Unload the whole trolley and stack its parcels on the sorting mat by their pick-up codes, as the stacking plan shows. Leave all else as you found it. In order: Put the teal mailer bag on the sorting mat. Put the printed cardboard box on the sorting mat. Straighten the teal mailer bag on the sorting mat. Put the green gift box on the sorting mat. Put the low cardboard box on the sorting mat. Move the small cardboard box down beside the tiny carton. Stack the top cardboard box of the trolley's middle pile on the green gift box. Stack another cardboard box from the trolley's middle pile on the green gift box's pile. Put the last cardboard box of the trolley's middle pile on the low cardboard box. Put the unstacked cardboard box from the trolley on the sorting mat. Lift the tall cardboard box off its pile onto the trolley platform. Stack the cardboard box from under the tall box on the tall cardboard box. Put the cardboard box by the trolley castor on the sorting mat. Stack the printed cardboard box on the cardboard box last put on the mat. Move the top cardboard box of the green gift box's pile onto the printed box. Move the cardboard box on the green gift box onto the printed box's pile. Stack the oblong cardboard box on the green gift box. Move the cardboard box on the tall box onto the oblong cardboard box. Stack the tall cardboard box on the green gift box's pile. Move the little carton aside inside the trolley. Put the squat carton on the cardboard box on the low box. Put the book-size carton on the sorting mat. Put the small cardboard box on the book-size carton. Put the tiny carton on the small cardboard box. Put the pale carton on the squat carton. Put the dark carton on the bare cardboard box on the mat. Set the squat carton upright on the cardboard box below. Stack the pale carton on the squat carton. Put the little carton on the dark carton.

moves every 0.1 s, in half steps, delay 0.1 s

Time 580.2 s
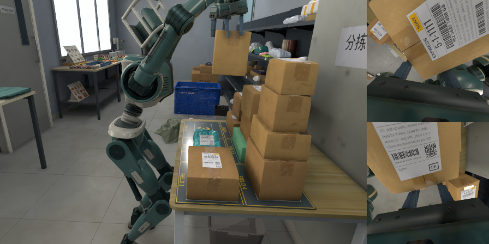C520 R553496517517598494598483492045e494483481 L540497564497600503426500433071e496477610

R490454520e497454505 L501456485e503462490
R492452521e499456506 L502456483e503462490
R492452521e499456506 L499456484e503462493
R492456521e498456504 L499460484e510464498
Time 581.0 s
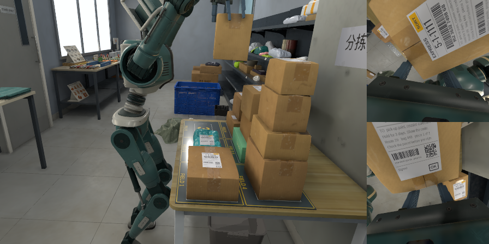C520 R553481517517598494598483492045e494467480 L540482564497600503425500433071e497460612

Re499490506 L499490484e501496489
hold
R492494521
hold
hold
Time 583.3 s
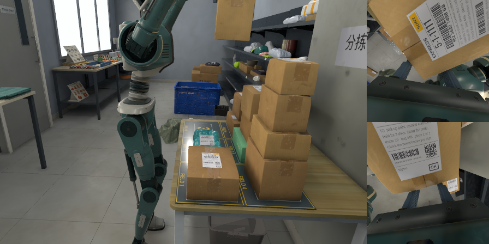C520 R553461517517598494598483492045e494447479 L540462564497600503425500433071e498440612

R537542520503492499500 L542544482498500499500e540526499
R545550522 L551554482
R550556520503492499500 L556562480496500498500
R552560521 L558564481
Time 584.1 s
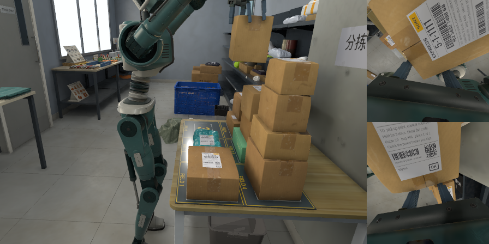C520 R577487516517598494598482494046e509459481 L564488563496600503427500432071e516454613

R552560525e536532526 L557564479
R552560525504492502500e536536531 L558562481499500497500
R550558526e535536537 L556562480
R545556526504492500500 L552560480
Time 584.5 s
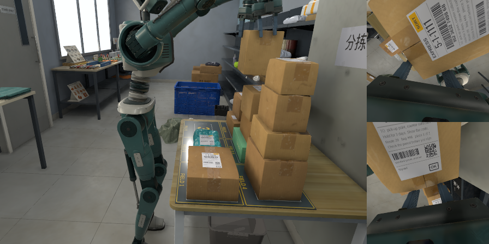C520 R590501516517598494598483495046e517467487 L576502562496600503428499431071e523464608

R535552528 L541556480500500496500
R520544527 L527546480
R508536528 L516538481
R499526530 L507528481
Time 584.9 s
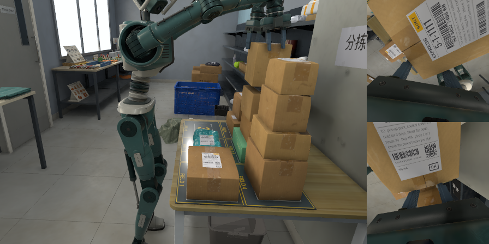C520 R598512515518598494598482496046e520472489 L584513562496600503428500430071e527470605

R492518530 L501520480
R491510529 L498512481
R488504530 L498506481
R491504529 L501504480
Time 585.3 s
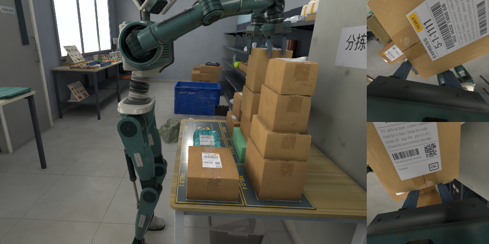C520 R600517516518598494598481496046e521475488 L585518562497600503428500430071e528472607

hold
hold
R494504522503492504540 L498502486498502499513
R495504515503492504540 L493502492
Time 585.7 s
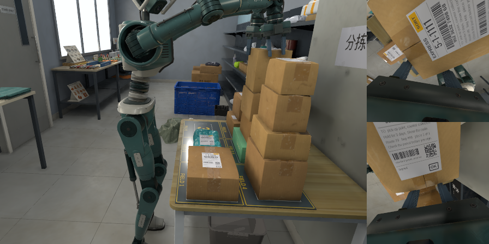C520 R599517516519598494598481496046e521475487 L585519562497600503428500430071e528472607

R496504503503494504540 L488502503
R501502489502498501540 L488502516
R502500481500500500540 L488500521
R501496480500498500536 L488496516
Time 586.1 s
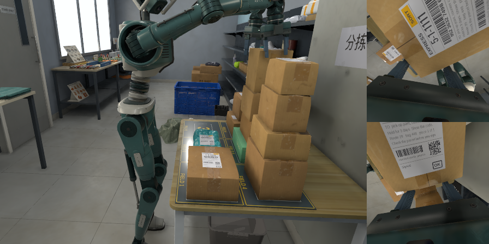C520 R599518515518598496598482498074e521475487 L583519563498600502428500431084e528470611

R498488486e495490497 L491484509
R494482495500502500500 L493474505
R480486495500504500500 L486464506
R464498492501506503500 L478460509
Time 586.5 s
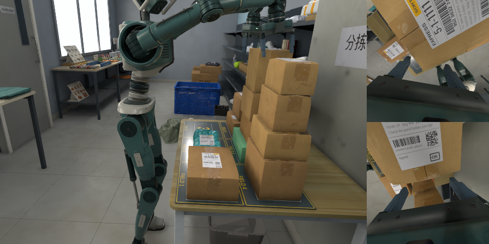C520 R599516512518598496598482498110e520474485 L581516565498600502428500431084e526467614

R445518485501510503500 L465462512
R431538482503512504500 L455466516
R421554480503514504500e457496424 L447470517e472464540
R417564480503516504500e455500427 L445476518e469466541
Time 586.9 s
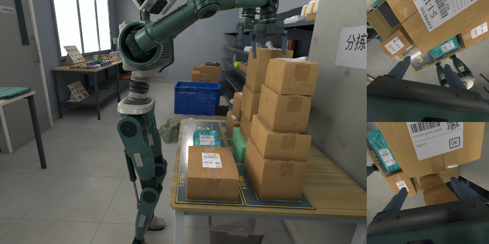C520 R586521509516599496598484490110e512471469 L572507569498600502428500431084e521460623

R417566480503516504500e459508434 L446478520e471472542
R417568478503516504500e460512441 L446478520e472476540
R417568480502514505500 L446478520e470478539
R417566480502514505500 L445478518e471480537
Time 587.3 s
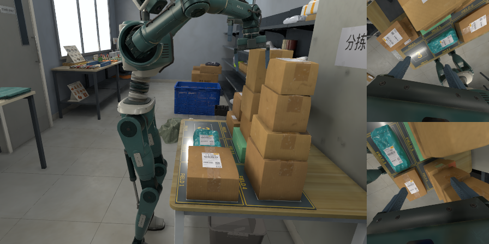C520 R567536504514599496596486478110e502474455 L560503573498600502428500431084e514454632

R417566480503516504500 L445476518e470482534
R417566480503516504500 L447478519e468484534
R418564481502514505500e464540454 L446478520e469484532
R422564478500514504500e467552453 L448478520
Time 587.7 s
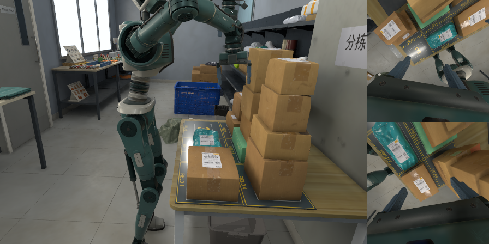C520 R551548500511599496594488468110e496477447 L549498577498600502428500431084e509451638

R435566469501514503500 L458478513
R453566460503514504500e461560457 L472478507
R475566446503516504500e459560460 L490478497
R495566433503516504500e458560467 L507478490
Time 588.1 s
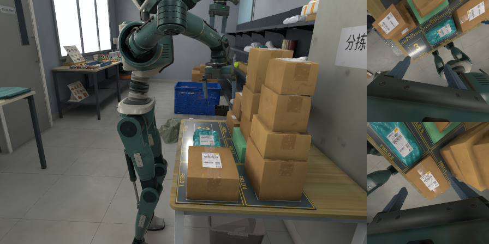C520 R537562494509600496590490458110e488489437 L540494580498600502428500431084e503448643

R511564426503516504500 L519480487
R518566420503516504500 L526480484
R523564420501514503500e477536487 L527480482
R523564420501514503500 L527480482
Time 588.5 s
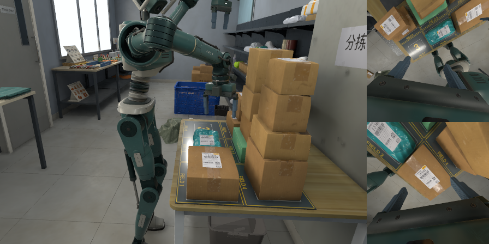C520 R539579475505600498584494446110e479502431 L544488577498600502428500431084e506448636

R521564419502516501500 L527478482
R521562419502516501500 L528478483
R521562419501514503500 L526480484
R523564420501514503500 L526480484
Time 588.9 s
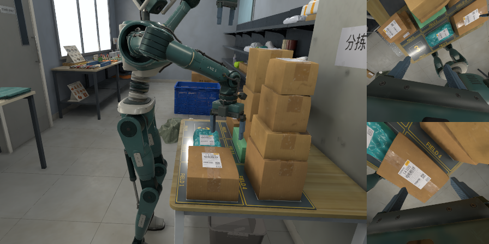C520 R543593457503600498577497436110e479507431 L550483573498600502428500431084e509448629

R522564417502516501500 L527480482
R522564417502516501500 L527480482
R520558425502514501500 L524482483
R519548438500512500500e531522515 L521484488
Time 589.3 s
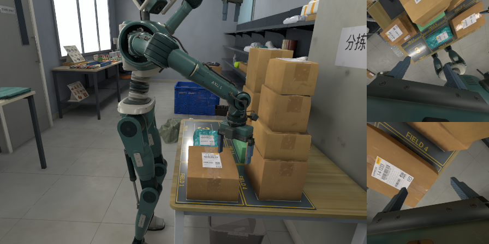C520 R548607439501600500569499428110e484513433 L555479569498600502428500431084e511450620

R514536453500510500500e529518514 L515488492
R508524469500506500500 L510492494
R503512484
hold
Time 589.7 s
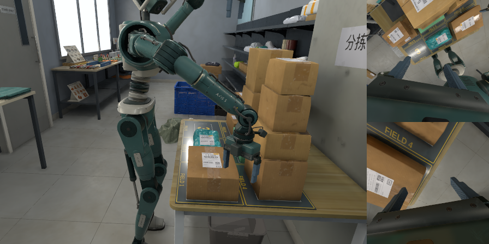C520 R550614430500600500565500424110e488515435 L558476567498600502428500431084e512451616

L502500501
hold
hold
hold
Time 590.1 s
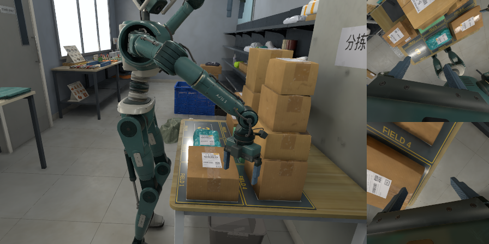C520 R550615430501600500565500424110e489516435 L559476567498600502428500431084e512451616

B497502496
B492506488
B487510479
B483513470
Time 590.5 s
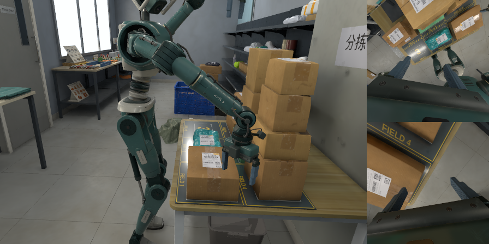C520 R547615429500600500564500423110e485516436 L558477566498600502427500432084e512451616

B478517462
R500500500 B473520454
B469524447
B466527441
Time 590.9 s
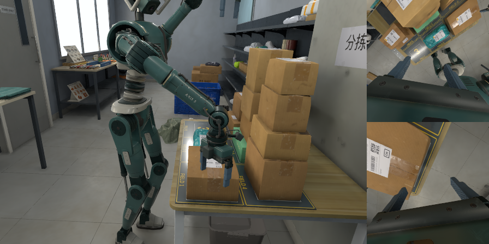C520 R518615426500600500553500415110e454516442 L547477560498600503418500442084e508451616

B463530436
B461532431
B458534426
B457536423
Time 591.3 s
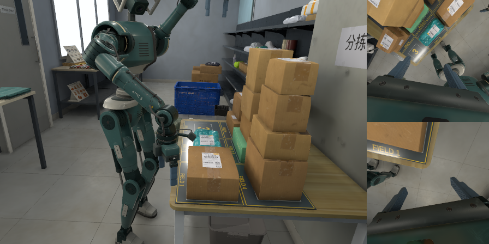C520 R480615428501600500538500407110e424516453 L532477555499600503410500457084e503451617

B455537421
B455538420
B454538419
B455538419
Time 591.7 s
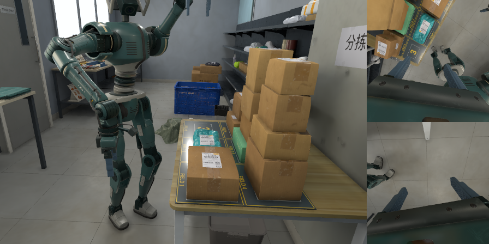C520 R429615442501600500514500401110e380516480 L510476553499600503402500480084e497451619

B455537419
B457536423
B458534426
B460532431
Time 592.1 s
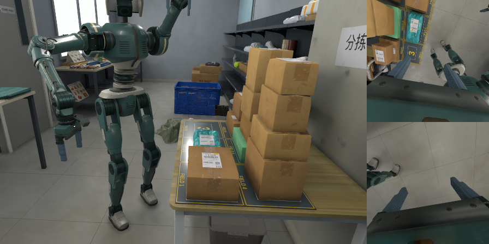C520 R378615471501600499487500401110e338516525 L485476557500600503400500507084e490451624

B462530434
B466527441
B470524447
B474521455
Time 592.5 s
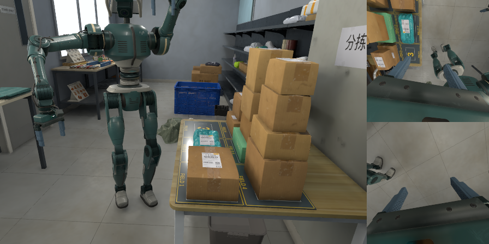C520 R347615500501600499468500405110e319516560 L469476563501600503404500527084e487451628

B478517463
B482513469
B487509478
B493505487
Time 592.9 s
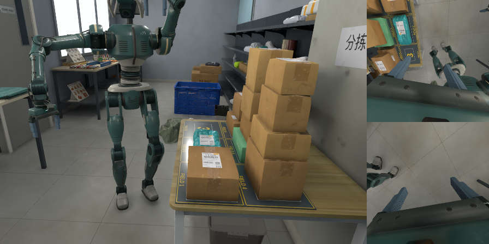C520 R333614519500600499458499409110e311516578 L460476568501600503407500537084e486451631

B497502495
B496502502
B492505507
B485508510
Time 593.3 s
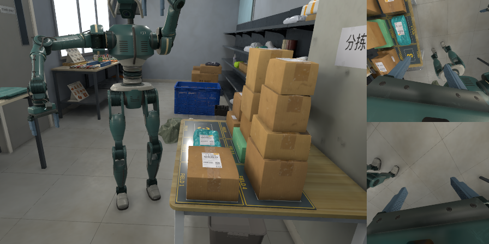C520 R331615522500600500457500410110e311516580 L460477569501600503408500538084e486451632

B479511514
B473513518
B468516522
B464519525
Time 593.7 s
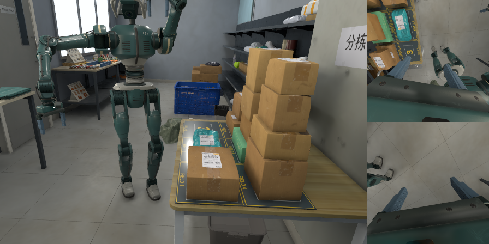C520 R340615529500600500461500408110e318516588 L466477583501600503406500533084e489451650

B459521528
B454523531
B450525534
L498498504 B447526536
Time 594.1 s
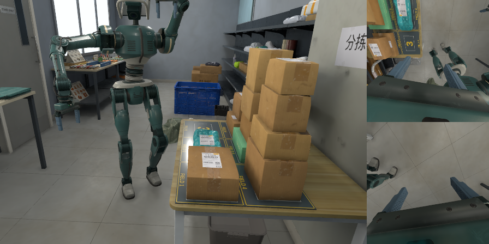C520 R355615545500600500470500405110e329516602 L476477610501600503403500525084e493451680

B444528538
B441529540
B439530542
B437531543
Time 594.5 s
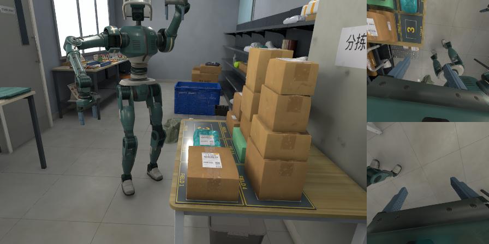C520 R371615564500600500480500402110e337516616 L484477641500600503401500515084e494451708

B436531544
B435531544
B435532545
B436531544
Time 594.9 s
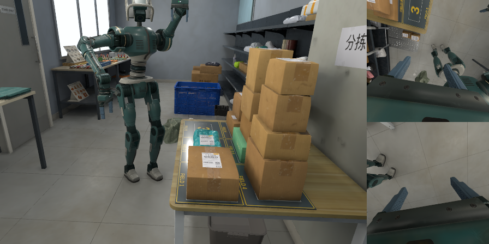C520 R388615591500600500493500400110e348516638 L490477683500600503400500501084e491451751

B436531544
B438530542
B441529540
B443528539
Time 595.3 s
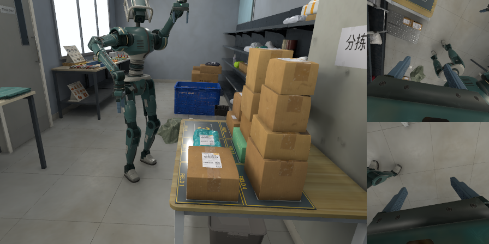C520 R402615624500600500508500400110e356516667 L489476730500600503401500486084e479451801

B447526537
B451525534
B455523531
B458521528
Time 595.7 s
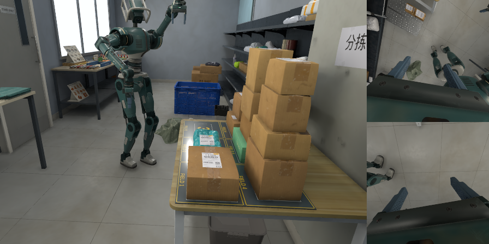C520 R410615649500600500519500402110e359516686 L485476764499600503403500476084e467451832

B463519526
B469516522
B474513518
B479511514
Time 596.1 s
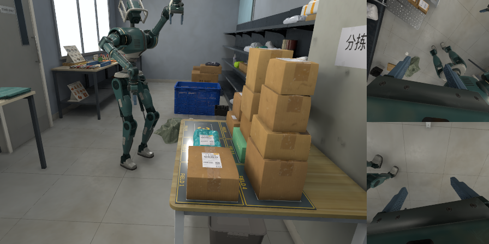C520 R413614666500600500526499403110e360516699 L479476786499600503405500468084e458451852

B485508510
B491505507
hold
B505503506
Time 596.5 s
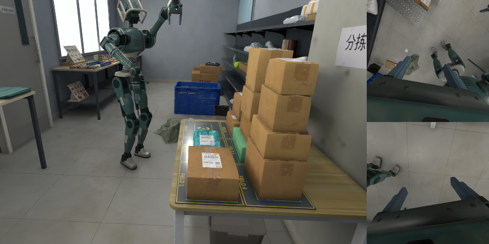C520 R414614673501600500529499404110e360516703 L477476795499600503406500466084e455451858

B516509514
B527515525
B537521535
B544526542
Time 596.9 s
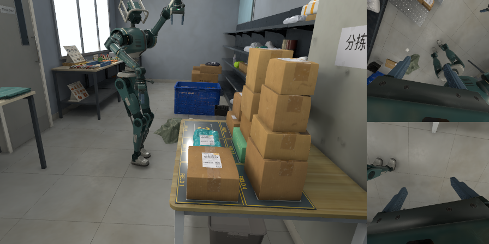C520 R432615675501600500534500406110e382516702 L488476800499600503408500461084e465451864

B550530547
B553532551
B554532552
B552531550
